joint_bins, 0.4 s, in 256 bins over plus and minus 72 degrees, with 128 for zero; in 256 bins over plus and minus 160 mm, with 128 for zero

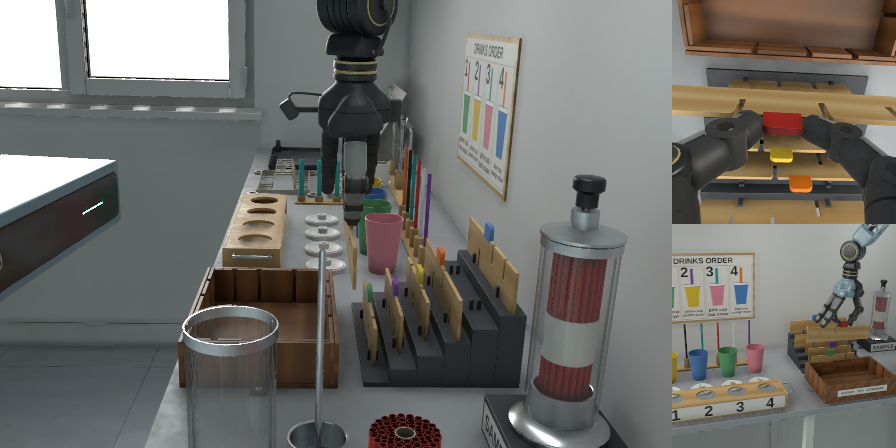R joints -28 24 18 121 -10 35 -46, 455 383 1067, 0 4 -100, -15 99 4, 26, tips 0 -27 175, 30 105 173, 0 22 177, -30 105 173. Torso joints 612. Camera 531 -607 1323, -9 96 -28, 99 11 3

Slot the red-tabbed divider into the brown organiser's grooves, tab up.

115 125 126 148 124 110 144 18 128 128 128 128 128 128 128 128 128 128 128 128 128
